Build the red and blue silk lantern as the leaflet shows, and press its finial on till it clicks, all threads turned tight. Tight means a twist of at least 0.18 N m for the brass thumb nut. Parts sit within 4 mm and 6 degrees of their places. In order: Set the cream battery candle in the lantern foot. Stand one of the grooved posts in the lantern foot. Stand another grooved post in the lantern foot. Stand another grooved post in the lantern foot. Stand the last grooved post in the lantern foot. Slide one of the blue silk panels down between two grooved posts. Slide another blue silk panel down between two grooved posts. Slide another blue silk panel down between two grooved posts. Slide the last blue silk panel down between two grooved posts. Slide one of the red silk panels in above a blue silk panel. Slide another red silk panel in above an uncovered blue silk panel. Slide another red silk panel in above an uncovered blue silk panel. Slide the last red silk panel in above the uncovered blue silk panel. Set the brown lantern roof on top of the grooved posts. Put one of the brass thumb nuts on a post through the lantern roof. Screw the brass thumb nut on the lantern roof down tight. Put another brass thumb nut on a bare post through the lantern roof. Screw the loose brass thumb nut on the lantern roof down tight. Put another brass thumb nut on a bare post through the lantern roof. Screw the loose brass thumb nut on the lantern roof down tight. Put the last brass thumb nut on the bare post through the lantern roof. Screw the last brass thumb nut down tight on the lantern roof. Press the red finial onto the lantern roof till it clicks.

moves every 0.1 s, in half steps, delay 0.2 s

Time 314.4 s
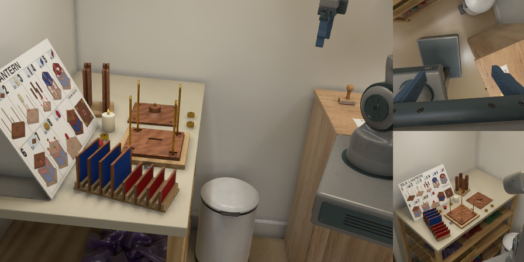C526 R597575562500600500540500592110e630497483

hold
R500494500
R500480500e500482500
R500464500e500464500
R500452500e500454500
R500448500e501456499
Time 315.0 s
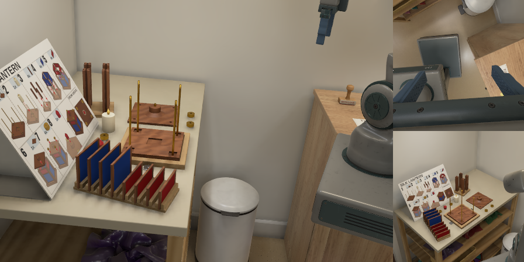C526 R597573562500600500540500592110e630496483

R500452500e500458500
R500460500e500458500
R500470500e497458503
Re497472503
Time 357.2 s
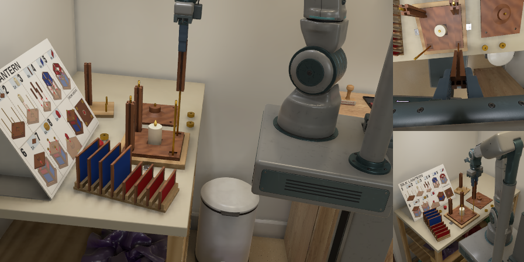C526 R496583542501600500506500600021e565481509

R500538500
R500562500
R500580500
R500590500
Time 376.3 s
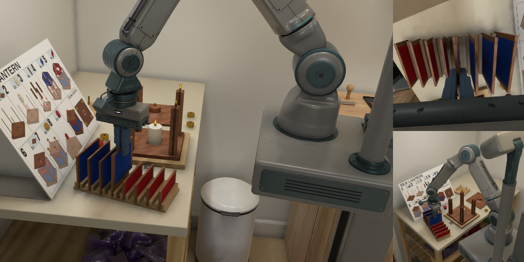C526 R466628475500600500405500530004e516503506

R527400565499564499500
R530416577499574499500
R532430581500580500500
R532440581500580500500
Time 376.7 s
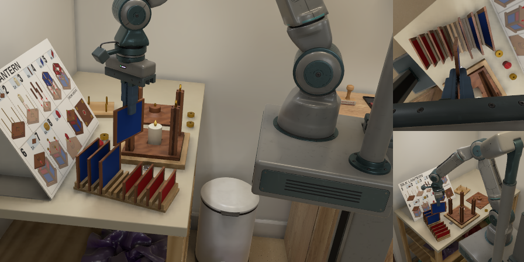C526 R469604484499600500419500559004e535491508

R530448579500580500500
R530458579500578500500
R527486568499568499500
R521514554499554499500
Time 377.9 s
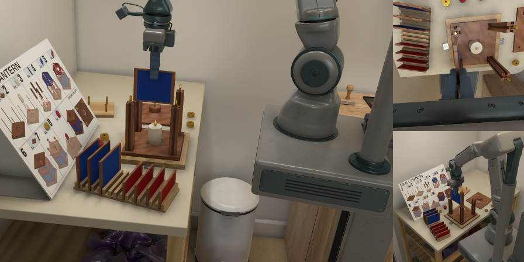C526 R480595513499600500505500600004e551484509

R499508499
R500510500
R500510500
R500512500
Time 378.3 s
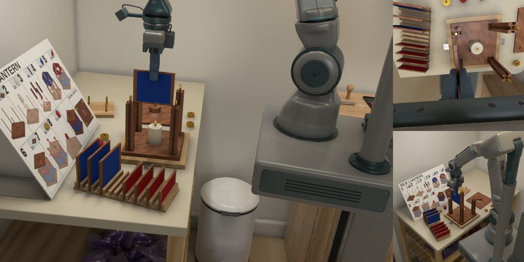C526 R480596513499600500505500600004e551485509

R500512500
R500510500
hold
hold
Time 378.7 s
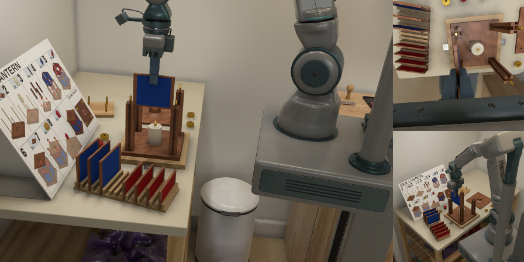C526 R480599513499600500505500600004e549485510

R500502500
R500516500
R500532500
R500554500
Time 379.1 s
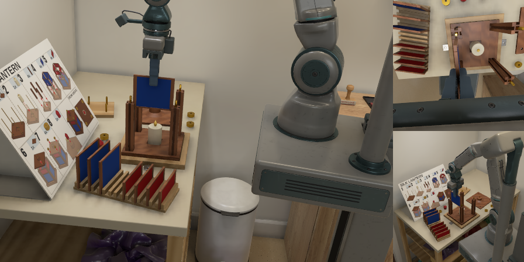C526 R480599513499600500505500600004e549485510

R501570501
R501582501
R500584500
R500582500
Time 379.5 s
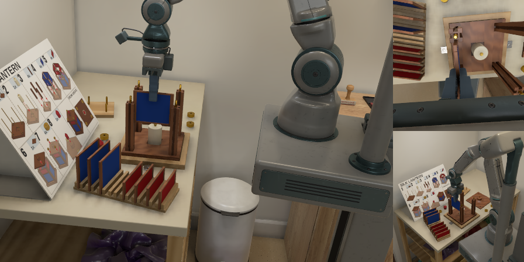C526 R480610513500600500505500600004e541488512

R500574500
R500556500
R501536499
R500516500
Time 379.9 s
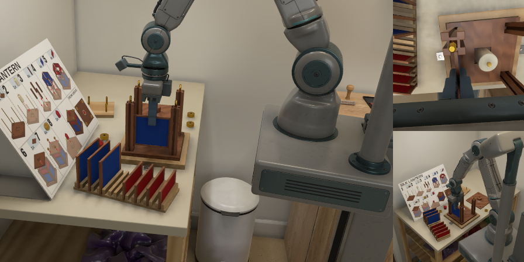C526 R480627513500600500505500600004e529495514

hold
hold
R500500500
hold
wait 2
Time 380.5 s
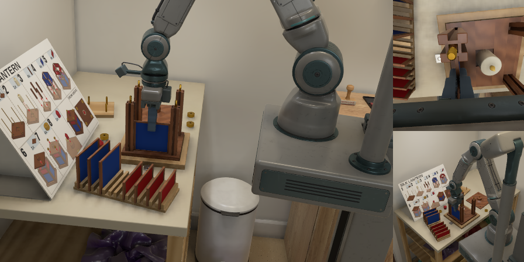C526 R480632513500600500505500600004e525497514

R500500500500500500515
hold
hold
hold
hold
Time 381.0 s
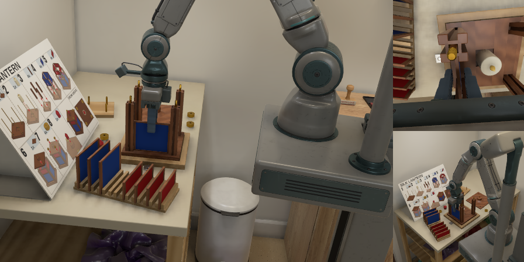C526 R480632513500600500505500600019e525497514

hold
R500484500
R500466500
R500438497500496500500
R495420490500488500500
R482424470500466500500
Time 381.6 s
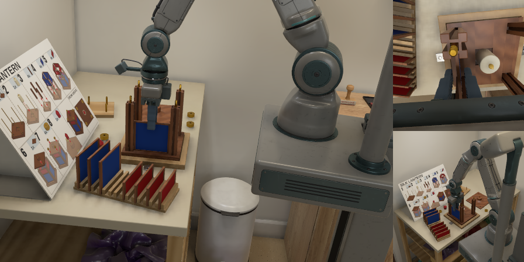C526 R480628513499600500505500600019e528496514

R468442449500444500500
R459472435499432499500
R458494431500428500500
R456510430500426500500
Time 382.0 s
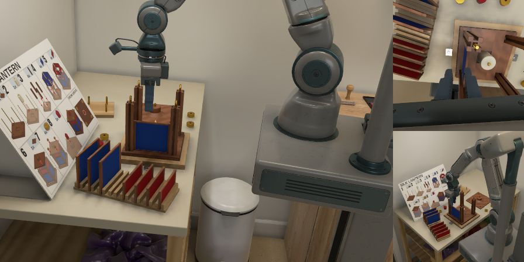C526 R476613507499600500481500598019e537490512

R456518430500426500500
R458524431500426500500
R459530432500428500500
R464536439500436500500
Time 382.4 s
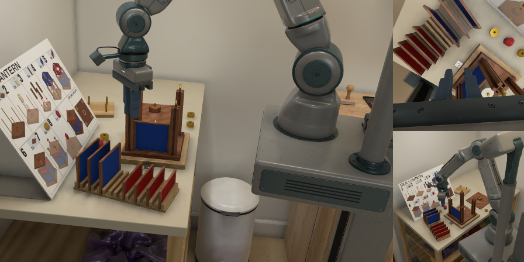C526 R467614492500600500433500574019e528495511

R470542450500448500500
R482540470500466500500
R491532486499484501500
R497518497
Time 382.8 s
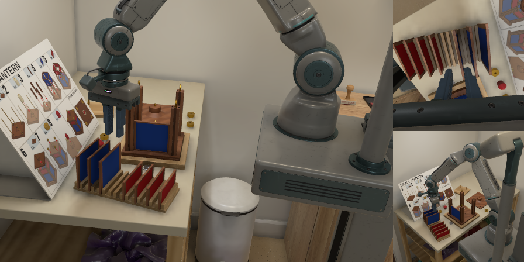C526 R460620480501600500408501539019e517503509

hold
R500500500501500501500
R500500500
R500500500500500500500
